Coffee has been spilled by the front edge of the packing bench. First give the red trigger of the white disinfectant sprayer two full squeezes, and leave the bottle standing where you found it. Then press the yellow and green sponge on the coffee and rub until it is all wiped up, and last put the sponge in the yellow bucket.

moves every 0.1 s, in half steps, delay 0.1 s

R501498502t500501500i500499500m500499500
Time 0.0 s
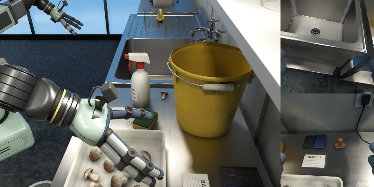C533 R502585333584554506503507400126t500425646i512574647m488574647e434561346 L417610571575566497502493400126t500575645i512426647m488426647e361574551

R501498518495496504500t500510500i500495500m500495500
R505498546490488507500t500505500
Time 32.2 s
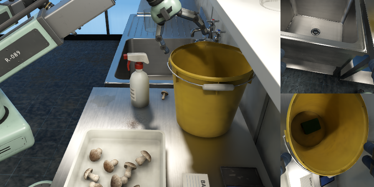C533 R531575435555583508584446490113t500434645i512564647m488564647e478536426 L417610571575566497502493400126t500575645i512426647m488426647e361574551

R416504488495494495500
R446504494
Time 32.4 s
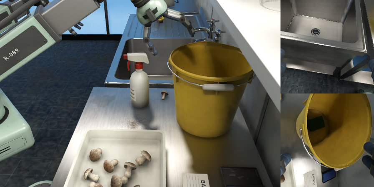C533 R522576434556582508583444493113t500434645i512564647m488564647e468537424 L417610571575566497502493400126t500575645i512426647m488426647e361574551

hold
hold
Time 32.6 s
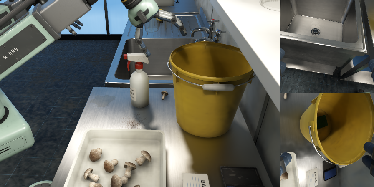C533 R517576433557582508582443494113t500434645i512564647m488564647e462538424 L417610571575566497502493400126t500575645i512426647m488426647e361574551

hold
hold
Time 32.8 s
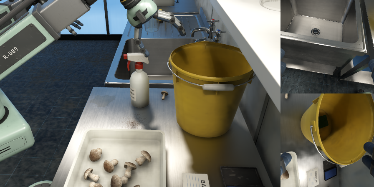C533 R517576433557582508582444494113t500434645i512564647m488564647e461538424 L417610571575566497502493400126t500575645i512426647m488426647e361574551

hold
hold
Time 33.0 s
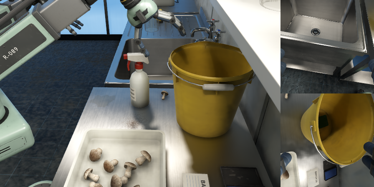C533 R517576433557582508582444494113t500434645i512564647m488564647e461538424 L417610571575566497502493400126t500575645i512426647m488426647e361574551

R500500500
hold
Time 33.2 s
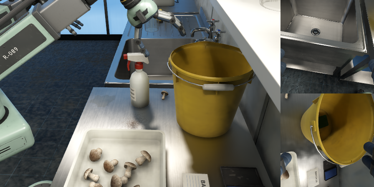C533 R517576433557582508582444494113t500434645i512564647m488564647e461538424 L417610571575566497502493400126t500575645i512426647m488426647e361574551

hold
hold
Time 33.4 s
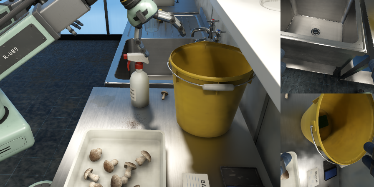C533 R517576433557582508582444494113t500434645i512564647m488564647e461539424 L417610571575566497502493400126t500575645i512426647m488426647e361574551

hold
hold
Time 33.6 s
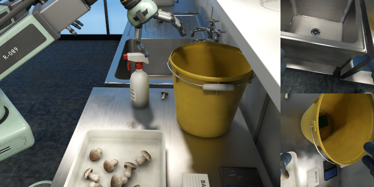C533 R517576433557582508582444494113t500434645i512564647m488564647e461539424 L417610571575566497502493400126t500575645i512426647m488426647e361574551

hold
hold
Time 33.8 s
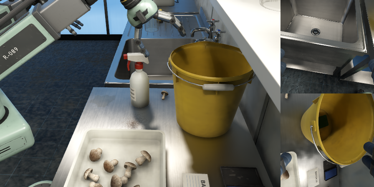C533 R517576433557582508582444494113t500434645i512564647m488564647e461539424 L417610571575566497502493400126t500575645i512426647m488426647e361574551

hold
hold
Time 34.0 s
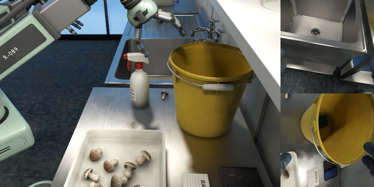C533 R517576433557582508582444494113t500434645i512564647m488564647e461539424 L417610571575566497502493400126t500575645i512426647m488426647e361574551

hold
hold
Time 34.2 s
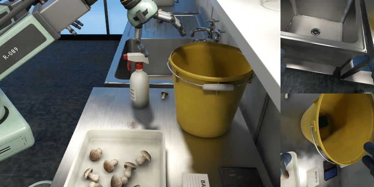C533 R517576433557582508582444494113t500434645i512564647m488564647e461539424 L417610571575566497502493400126t500575645i512426647m488426647e361574551

hold
hold
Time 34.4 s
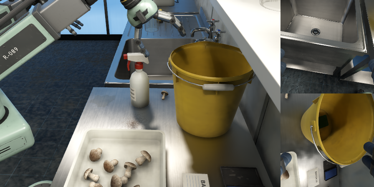C533 R517576433557582508582444494113t500434645i512564647m488564647e461539424 L417610571575566497502493400126t500575645i512426647m488426647e361574551

hold
hold
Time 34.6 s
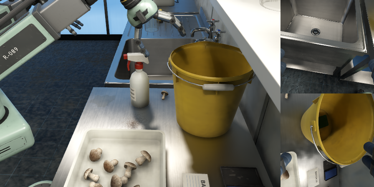C533 R517576433557582508582444494113t500434645i512564647m488564647e461539424 L417610571575566497502493400126t500575645i512426647m488426647e361574551

done
